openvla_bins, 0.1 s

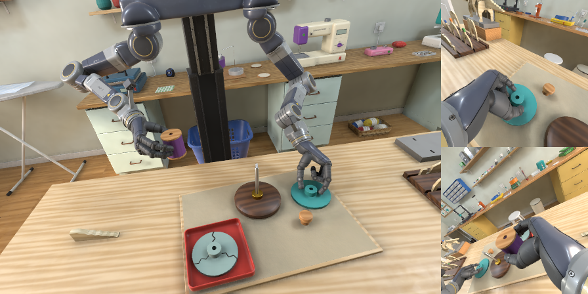R -130 -9 620, 95 31 -2, -20 58 -79, 46, tips 16 16 124, 24 77 125, 6 77 125, -10 43 56, -22 41 51. L 268 118 671, -24 97 -7, -88 -18 43, 25, tips 15 -19 125, 15 -74 126, 6 -44 74, -10 -40 66, -22 -39 59. Base. Camera 542, -11 -82 -57

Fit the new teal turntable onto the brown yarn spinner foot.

128 128 128 128 128 128 82 128 128 128 128 128 128 128 128 128 128 128 128 128 128 128 128 128 128 128 128 128 39 128 126 128 128 131 128 128 128 128 128 128 128 128 128 128 128 128 128
